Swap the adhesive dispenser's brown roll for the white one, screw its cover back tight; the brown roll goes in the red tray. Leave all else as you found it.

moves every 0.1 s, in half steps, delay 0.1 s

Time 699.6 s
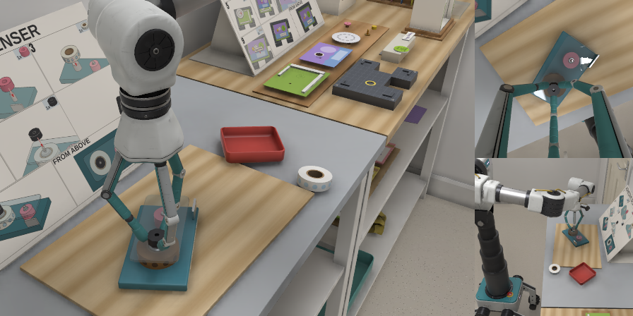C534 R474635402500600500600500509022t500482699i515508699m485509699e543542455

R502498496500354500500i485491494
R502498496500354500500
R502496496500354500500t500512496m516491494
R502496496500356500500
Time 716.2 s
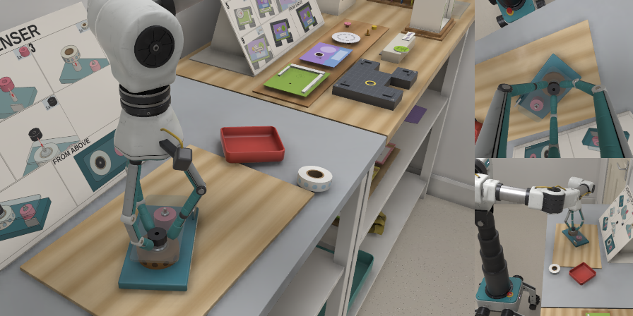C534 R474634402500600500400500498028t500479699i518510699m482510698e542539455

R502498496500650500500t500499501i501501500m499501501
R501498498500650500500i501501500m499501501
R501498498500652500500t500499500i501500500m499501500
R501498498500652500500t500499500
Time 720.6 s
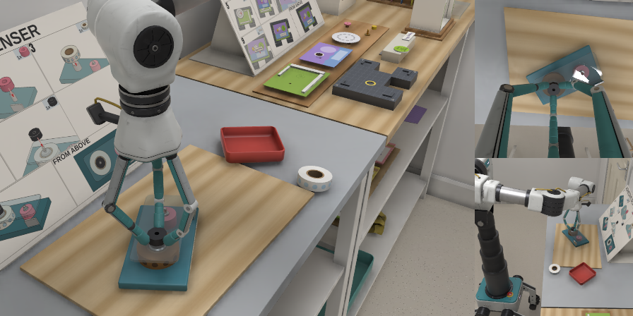C534 R474634402500600500579500561022t500483698i514509699m484508699e543541455

R501496498500346500500
R501496498499346502500
R501496498499344502500
R501496498500346500500
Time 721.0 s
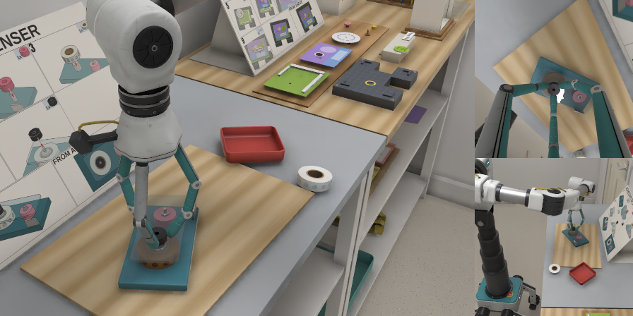C534 R474634402500600500503500600022t500483698i514509699m484508699e542540455

R499494497500346500500t500507498i492493496m511496496
R500494496500346500500e498488499
R500494496500346500500
R500494496500346500500
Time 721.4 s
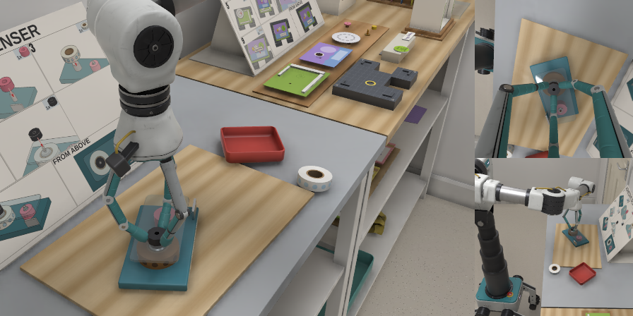C534 R474634402500600500424500565022t500482698i515509698m484508699e542539455

R502494496500346500500t500508498i489492496m512495496
R502492496500354500500t500510497i487491495m514494495
R502492496500394500500t500511496i486490494m516493494
R502494496500442500500
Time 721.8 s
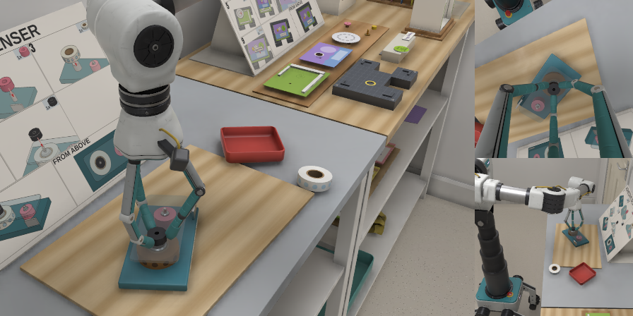C534 R474634402500600500401500483022t500483699i515509698m484508699e542538455

Ri485491494m515493495
R501500498t500510497i484491494m514493495
hold
hold
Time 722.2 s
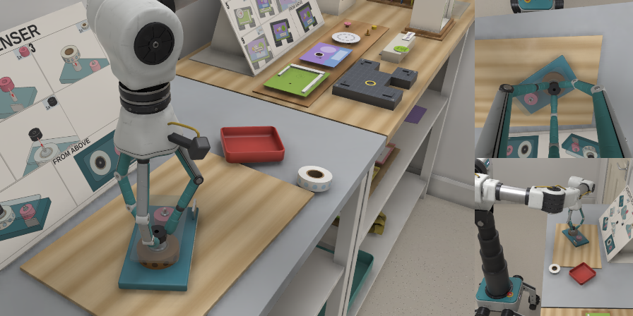C534 R474633402500600500409500459022t500483698i516508698m486509698e542538455

R506480501500510500500t500506499i489494496m508495497
R515464505500524500500
R542460523500552500500i489495496
R574468540500576500500
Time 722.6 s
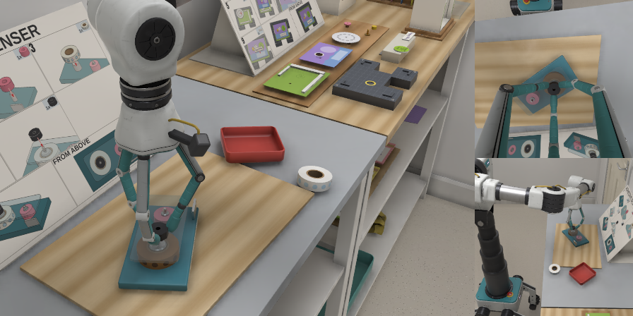C534 R475631402500600500407500463022t500482699i516508698m485508698e543537456

R597482556500594500500
R610490562500602500500
R612502562501606498500
R607518559501602498500t500507498i489494496m510495497
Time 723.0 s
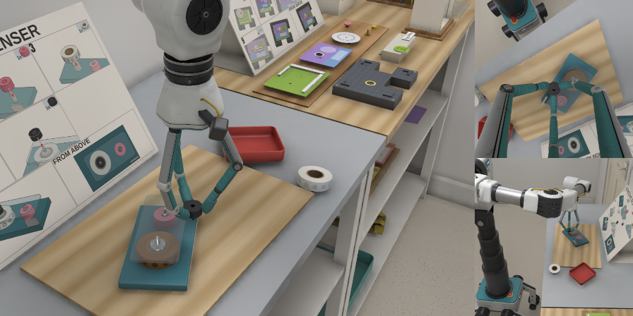C534 R489627410499600500401499511022t500483699i515509698m485508698e554533468

R584548543501574498500t500508498i488493496m511495497
R555574529501542498500t500509497i487493495m512494496
R528578511e515538505
R510566503e506530501
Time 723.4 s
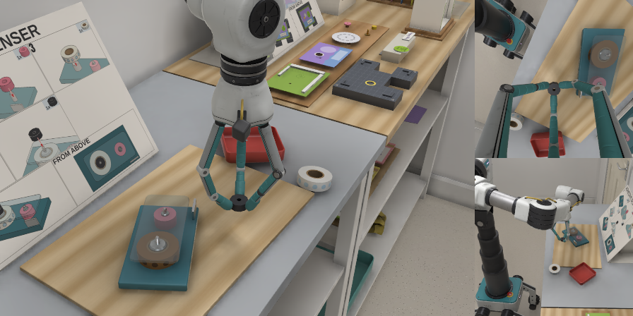C534 R504634419499600500416499554022t500483698i515509698m485508698e566536477

R501546498
R500534496
R502520496
hold
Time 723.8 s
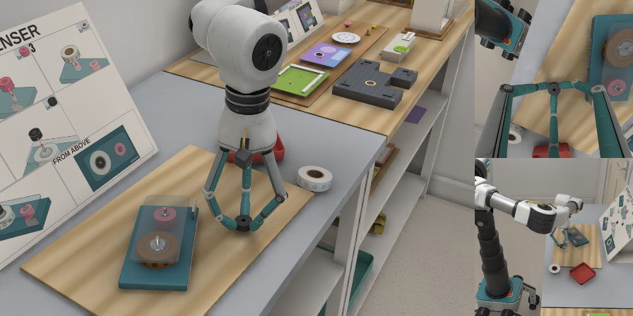C534 R505644419500600500417500556022t500483698i515509698m485508698e566541476

hold
hold
Rt500506499i490494497m510495497
R501496498t500502499i497498499m503498499
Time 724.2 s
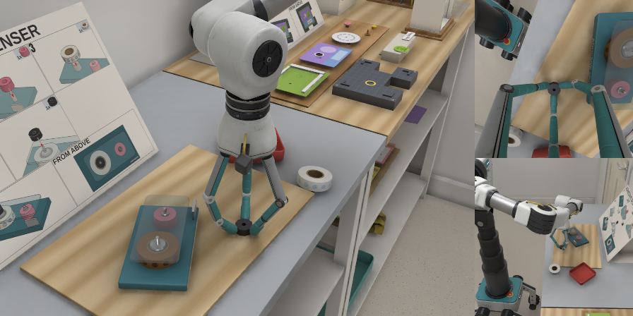C534 R506645419500600500417500556022t500483698i515509698m485509698e566541476

R501494498t500499500i501500500m499500500
R499488497t500499500i501501500m499501500
R499474497500506500500t500498500i501501500m498501500
R497456496500514500500t500498500i502501500m498501500
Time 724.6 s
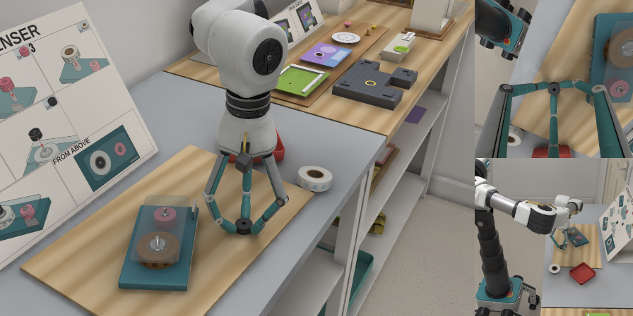C534 R505644419500600500417500556026t500481699i517510699m483509699e566541476

R490430493500536500500t500494500i505503500m495503500
R478414485500556500500t500488500i510506500m490506500
R451424467500572500500t500484501i514508501m486508501
R424450450500580500500t500482501i516509501m485509501
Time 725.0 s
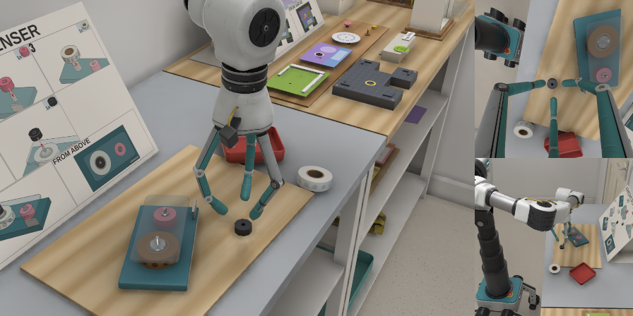C534 R503633418500600500431500573045t500471699i525515699m475514699e566537477

R404476437500584500500t500483500i516509500m485509500
R396490431500584500500t500483500i515508500m485509500
R397498432500582500500t500484500i515508500m485509500
R404504437502576501500
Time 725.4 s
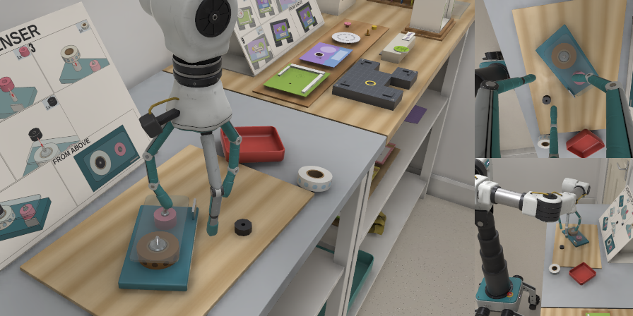C534 R487629409501600500473500596091t500447699i545526700m455526700e554536468

R424512452502556501500t500495500
R450518466501532503500
R476516481
R491508491499504502500
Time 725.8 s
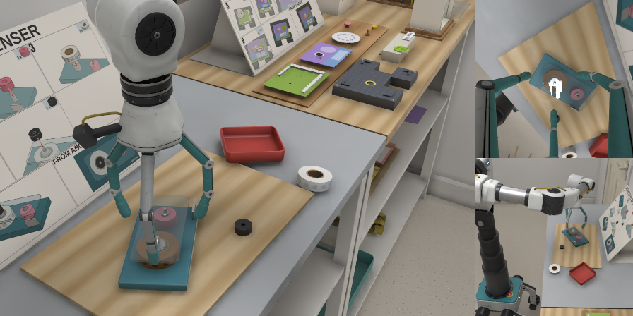C534 R475631401501600500503500600108t500440699i552530700m448530700e543539456

hold
hold
hold
R501510498t500503500i498499500m502499500
R501520498t500505500i496498500m504498500
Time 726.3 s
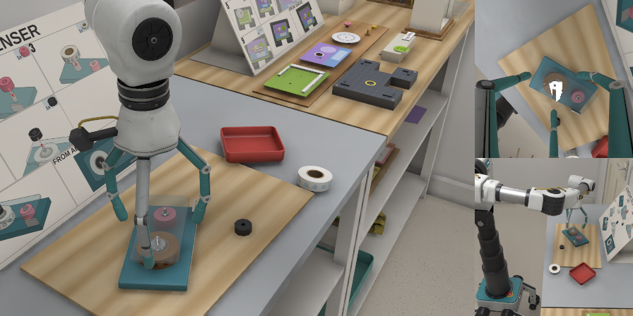C534 R474632401500600500504500600108t500440699i552530700m448530700e542540455

R501528498t500505500
R499526497t500505500i496498500m504498500
R499520497t500505500i496498500m504498500
R499512497t500505500i496498500m504497500
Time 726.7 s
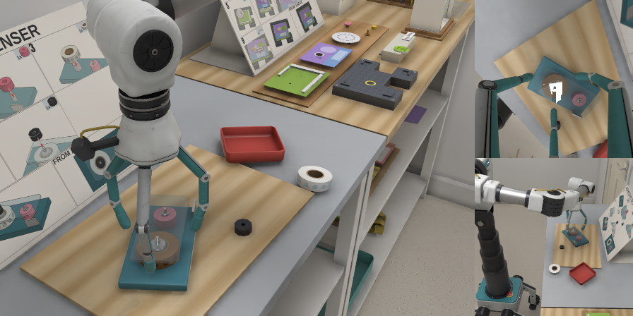C534 R474636401500600500504500600098t500446699i548528700m452528700e542542454

R501506498t500505500i496498500m504497500
Rt500505500i496497500m504497500
Rt500505500i496497500m504498500
Rt500505500i496497500m504498500
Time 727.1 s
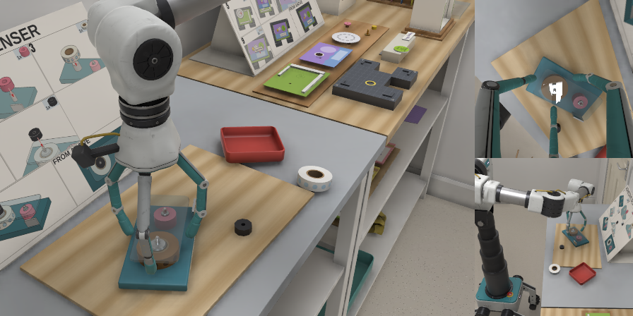C534 R474638401500600500504500600085t500453699i543525700m457524700e542543454

Rt500505500i496498500m505498500
Rt500505500i496498500m504498500
Rt500505500i495498500m501500500
Rt500502500i497498500m503498500
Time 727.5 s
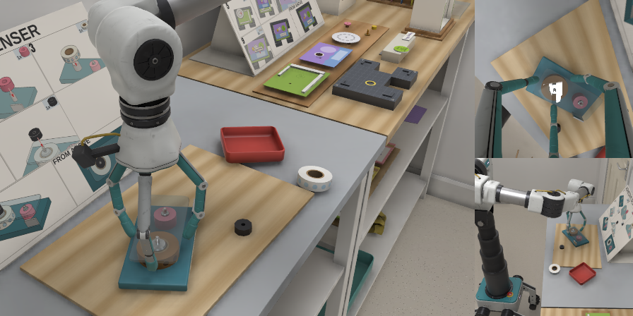C534 R474638401500600500504500600075t500459700i540523700m461522700e542543454

Rt500505499i492495499m509495499
R500496496t500509498i486492497m516491497
R500484496t500511498i485492497m516491497
R504468497e498478504
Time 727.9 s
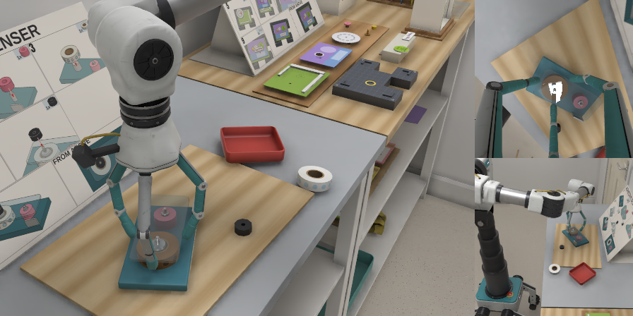C534 R474638401500600500504500600071t500461699i538521699m462521699e542543454

R515454501502496501500i485493498m515493498
R534448508502490501500
R570460516500482500500
R600474527500476500500
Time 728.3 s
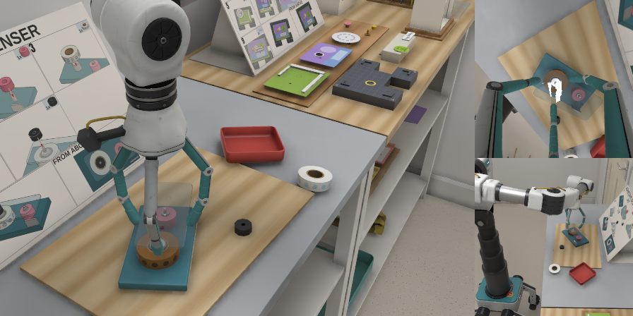C534 R477631402500600500501500600071t500461699i538521699m462521699e543539456

R623488531501472498500
R628498534501472498500
R617522528501474498500
R598548523499480497500
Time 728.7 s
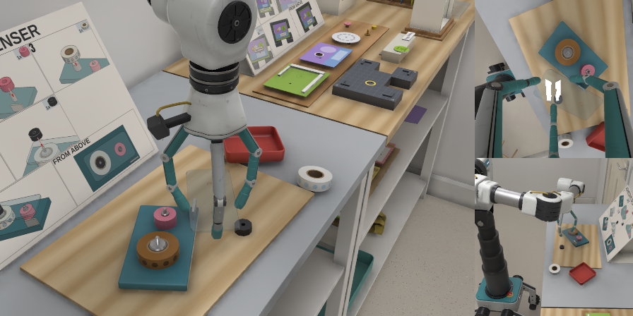C534 R497629407499600500485499599071t500462699i538521699m462521699e555535468

R563560513t500509499i484494498m516493498
R531558504
R510538498501498498500
hold
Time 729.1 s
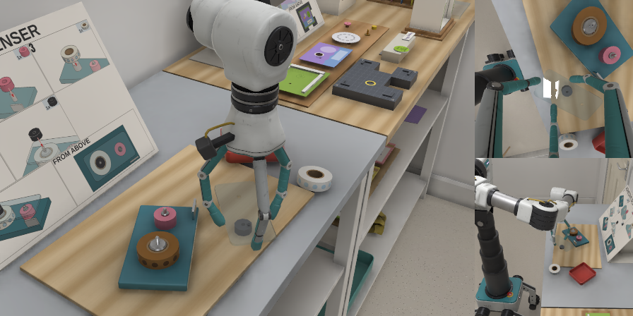C534 R507639410500600500478500598071t500462699i538522700m462522700e562539474

hold
Rt500508499i484492497m517493497
R501498498
hold
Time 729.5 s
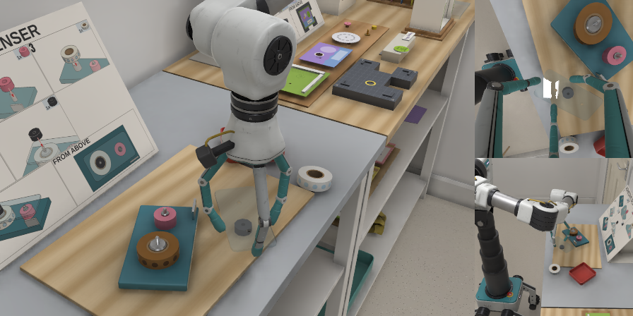C534 R507640410500600500478500598071t500462699i538522699m462522700e562541473

R501502498
R499508497
R499514497
R499518497
R501516498
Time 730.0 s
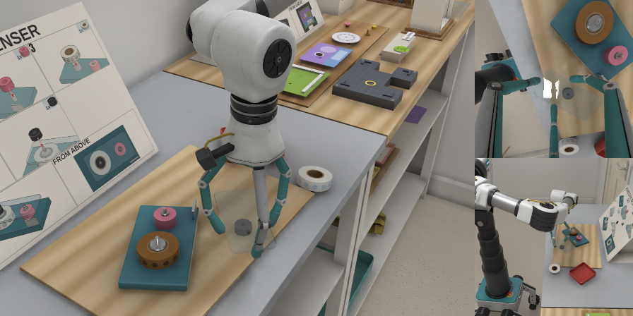C534 R507641410500600500478500598071t500462699i538522699m462522700e562541473

Ri484494497m517494497
hold
hold
Rt500506499i487495498m513495498
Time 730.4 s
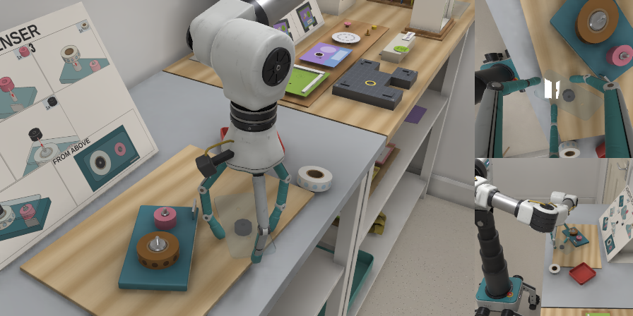C534 R507644410501600500478500598071t500462699i538522699m462523699e562543473

R499496497t500502500i496498500m504498500
R499494497t500499500i501500500m499500500
R499488497t500498500i501501500m499500500
R501472498499502502500t500498500i501501500m499501500
R497450496499506502500t500498500i501501500m498501500
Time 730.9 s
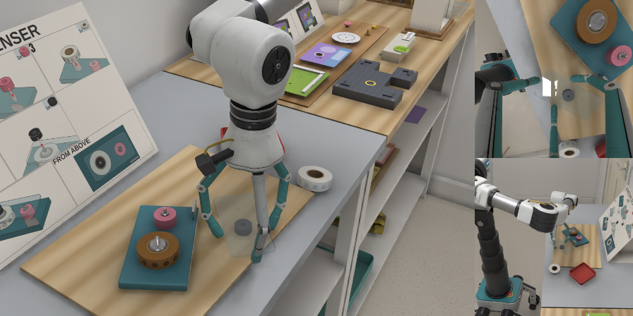C534 R507643410500600500478500598075t500460699i540523699m461523700e562542473

R476428490500512500500t500493500i504502500m496503500
R449418482500520500500t500489500i506503500m494503500
R411436472500524500500i504502500m496501500
R385464466500526500500i501500500m499500500
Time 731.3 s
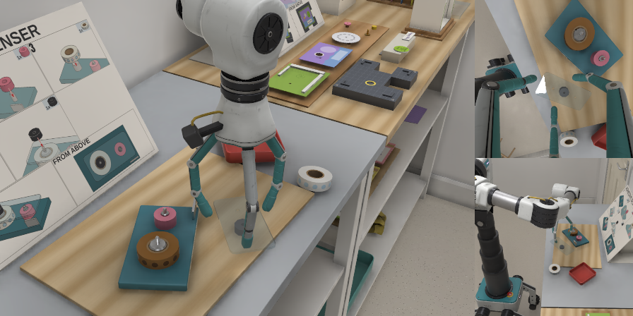C534 R502632408500600500486500599089t500451699i545526700m456526700e561538473

R374488463501526498500
R373500465502524501500
R399510471502518501500
R430518479501512503500
